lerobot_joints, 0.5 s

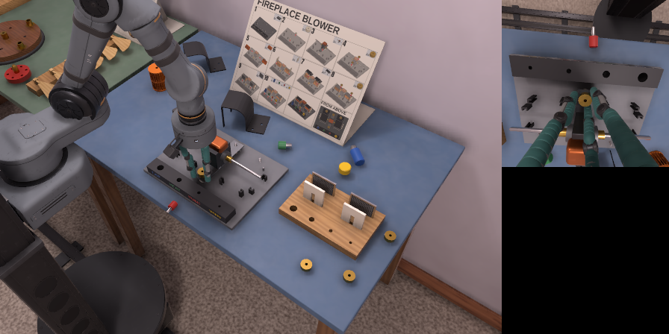R joints 8 52 21 135 -7 28 -115, 345 -247 43, 0 0 -100, -74 67 1, 31. Torso joints 684. Base. Camera -144 -841 940, 49 43 -76, 62 -78 -3
{"j1.pos": 7.9, "j2.pos": 52.1, "j3.pos": 20.8, "j4.pos": 135.1, "j5.pos": -7.4, "j6.pos": 28.3, "j7.pos": -114.8, "grip.pos": 24, "t1.pos": 683.7, "forward.pos": 0.0, "left.pos": 0.0, "turn_left.pos": 0.0}

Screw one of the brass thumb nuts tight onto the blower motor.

{"j1.pos": 9.3, "j2.pos": 50.5, "j3.pos": 20.5, "j4.pos": 135.7, "j5.pos": -6.7, "j6.pos": 28.2, "j7.pos": -122.8, "grip.pos": 16, "t1.pos": 683.7, "forward.pos": 0.0, "left.pos": 0.0, "turn_left.pos": 0.0}
